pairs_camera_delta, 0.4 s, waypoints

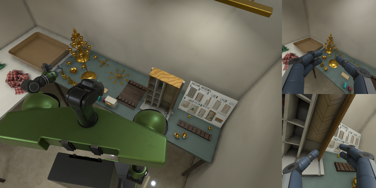R 176 162 1477, 70 -49 52, 68 20 -71, 53, tips 0 -36 146, 12 34 147, -12 34 147. L -570 -177 1164, -14 -58 80, 99 -7 13, 34, tips 0 26 145, 12 -25 147, -12 -25 146. Base. Camera 2276, 6 -56 -83

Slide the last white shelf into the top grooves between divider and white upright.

R: position x=+4 y=+115 z=+48 rotation rx=+14.1 ry=-10.5 rz=+19.1 thumb thumb_x=+0 thumb_y=+0 thumb_z=+0 index index_x=+0 index_y=+0 index_z=+0 middle middle_x=+0 middle_y=+0 middle_z=+0 | L: position x=+0 y=+0 z=+0 grip=-1 thumb thumb_x=+0 thumb_y=+0 thumb_z=+0 index index_x=+0 index_y=+0 index_z=+0 middle middle_x=+0 middle_y=+0 middle_z=+0
